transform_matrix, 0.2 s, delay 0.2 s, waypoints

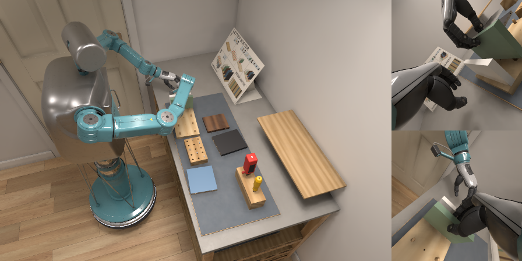R 493 115 123, 0 -3 -100, 2 100 -3, 15, tips 16 31 125, 21 61 125, 4 61 125. L 492 258 84, 40 -2 -92, -86 34 -38, 30, tips 15 -24 124, 21 -69 125, 4 -69 126. Base. Camera 280 -999 1219, 16 61 -78, 97 -26 0
right matrix: -1.000 0.018 -0.004 0.493 0.018 0.999 -0.034 0.115 0.004 -0.034 -0.999 0.123; gripper: 0.015; thumb: 0.016 0.031 0.125; index: 0.021 0.061 0.125; middle: 0.004 0.061 0.125
left matrix: -0.320 -0.861 0.396 0.492 -0.940 0.341 -0.018 0.258 -0.120 -0.378 -0.918 0.084; gripper: 0.030; thumb: 0.015 -0.024 0.124; index: 0.021 -0.069 0.125; middle: 0.004 -0.069 0.126
base: 0.000 0.000 0.000

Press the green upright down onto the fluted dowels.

right matrix: -1.000 0.019 -0.012 0.497 0.019 0.999 -0.028 0.113 0.011 -0.028 -1.000 0.148; gripper: 0.031; thumb: 0.016 0.024 0.124; index: 0.021 0.069 0.125; middle: 0.004 0.069 0.125
left matrix: -0.322 -0.858 0.400 0.489 -0.939 0.344 -0.020 0.253 -0.120 -0.382 -0.916 0.087; index: 0.021 -0.070 0.125
base: 0.000 -0.001 0.000
